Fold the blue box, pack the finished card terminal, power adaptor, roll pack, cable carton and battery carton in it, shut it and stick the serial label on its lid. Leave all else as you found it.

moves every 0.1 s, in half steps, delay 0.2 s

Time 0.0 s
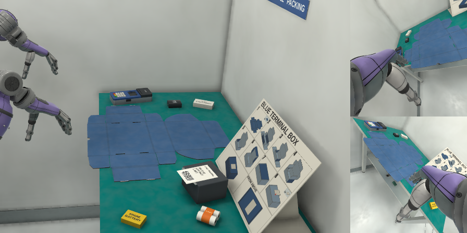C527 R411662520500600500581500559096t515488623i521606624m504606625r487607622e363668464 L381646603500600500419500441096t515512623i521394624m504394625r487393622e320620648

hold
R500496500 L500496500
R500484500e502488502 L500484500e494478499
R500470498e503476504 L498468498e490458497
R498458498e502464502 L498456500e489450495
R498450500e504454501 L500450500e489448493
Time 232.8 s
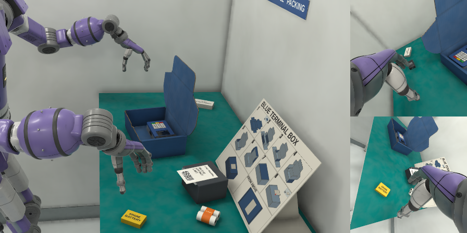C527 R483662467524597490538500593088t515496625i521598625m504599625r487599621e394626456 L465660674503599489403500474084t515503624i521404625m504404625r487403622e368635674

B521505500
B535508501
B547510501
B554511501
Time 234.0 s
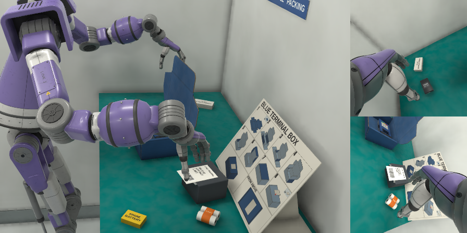C527 R525662486523597490537500593088t515496625i521598625m504599625r487599621e436626474 L506661693502599489404499474084t515503624i521404625m504404625r487403622e409635692

hold
hold
hold
hold
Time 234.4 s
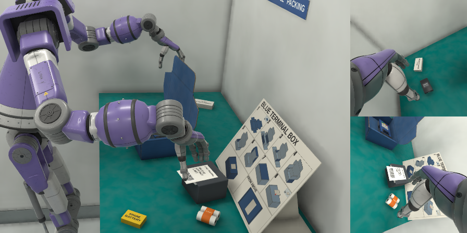C527 R524662486524597490537500593088t515496625i521598625m504599625r487599621e435626474 L505660692503599489404500474084t515503624i521404625m504404625r487403622e408635692

hold
hold
hold
R500510500500500502500 L500512500500500502500
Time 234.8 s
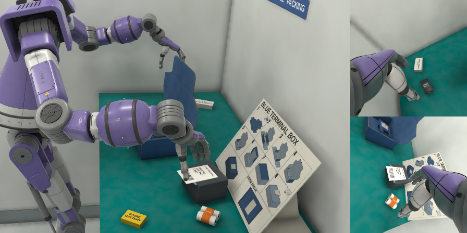C527 R524662486524597490537500593088t515496625i521598625m504599625r487599621e435626474 L505660692503599489404500474084t515503624i521404625m504404625r487403622e409635692

R498528500e502522500 L498532500e502524502
R498546500498500502500e502540498 L498550498499500504500e501546508
R496558501499500504500e501552496 L498558498e501556510
R500544498e499548496 L500542502e499550510
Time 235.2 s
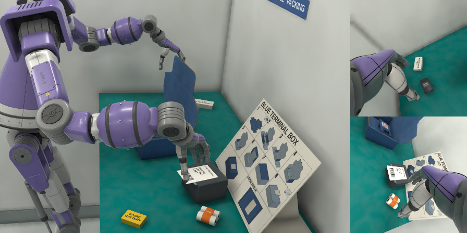C527 R524667486522597490537501593088t515496625i521598625m504599625r487599622e436631474 L504666692501599489404498474084t515503624i521404625m504404625r487403622e409640692

R500544500e499548496 L500542500e499548510
R502536500502500498500e499546496 L502534500500500498500e501546510
R502534500e500546498 L502532500e501544510
R502530500500500498500e500546498 L502528500500500498500e501542510
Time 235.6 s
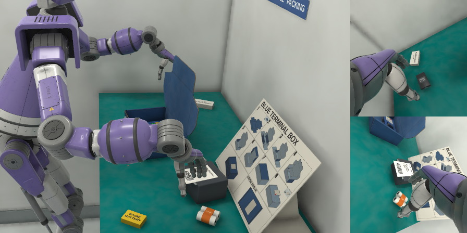C527 R523678486521597490537502593088t515496625i521598625m504599625r487599622e436642473 L504677692500599489404497473084t515503624i521404625m504404625r487403622e409651694

R504520501499500496500e499542496 L502516502501500496500e504538512
R502508502e502528498 L502506502e503524510
R500498500502500498500 L502498500
hold
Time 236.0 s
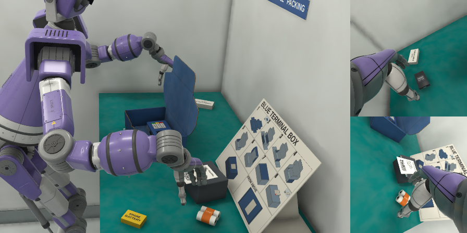C527 R524684486523597490537501593088t515496625i521598625m504599625r487599621e436651473 L505682692502599489404499474084t515503624i521404625m504404625r487403622e410659697

R500504500
L498504500
hold
L500500500e504518487
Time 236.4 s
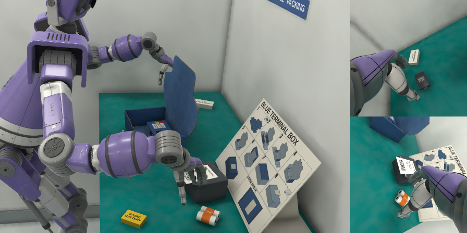C527 R524683486524597491537500593088t515496625i521598625m504599625r487599621e436651473 L505681692503599490404500474084t515503624i521404625m504404625r487403622e410659697

Le516540466
L500502498500500500500e522550453
L500502500e527550448
Le531546445
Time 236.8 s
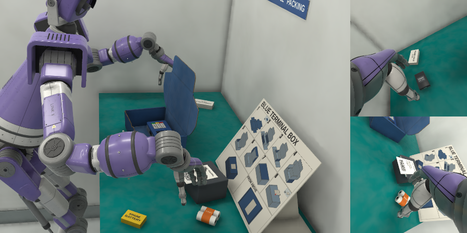C527 R524683486524597491537500593088t515496625i521598625m504599625r487599622e436651473 L505681692503599489404500474084t515503624i521404625m504404625r487403622e413666690

Le533538443
Le535532443
hold
Le508506487
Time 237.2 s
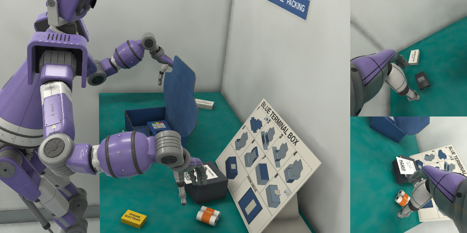C527 R524683486524597491537500593088t515496625i521598625m504599625r487599621e436651473 L505681692503599489404500474084t515503624i521404625m504404625r487403622e420675678

hold
R500500500
hold
L502504498
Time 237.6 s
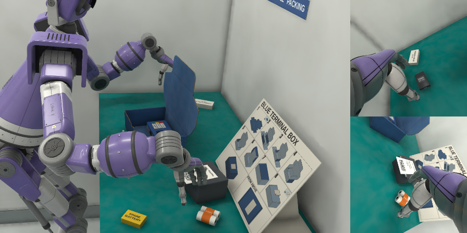C527 R524683486524597491537500593088t515496625i521598625m504599625r487599621e436651473 L505681692503599489404500474084t515503624i521404625m504404625r487403622e421675676

L509518491502500500500
L516532484504500501500
L518538482504502501500
L516540482504502501500
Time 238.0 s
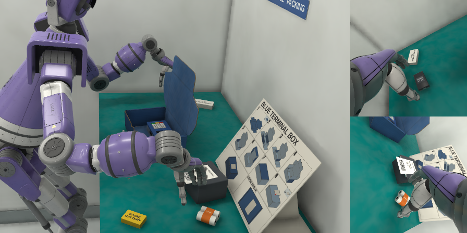C527 R524683486524597491537500593088t515496625i521598625m504599625r487599621e436651473 L507685690502600491404500474084t515503624i521404625m504404625r487403622e421676675

L512542486504500499500
L509544489504500499500
L507544491
L505544493502500500500
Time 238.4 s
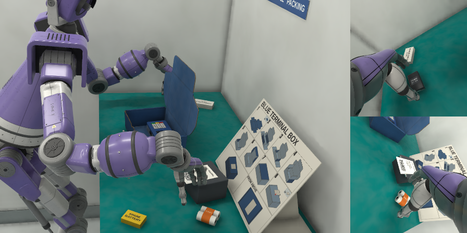C527 R524683486524597491537500593088t515496625i521598625m504599625r487599621e436651473 L509694687502600494403500474084t515503624i521404625m504404625r487403622e420679672

L504544497
L504544499
L502528500
hold
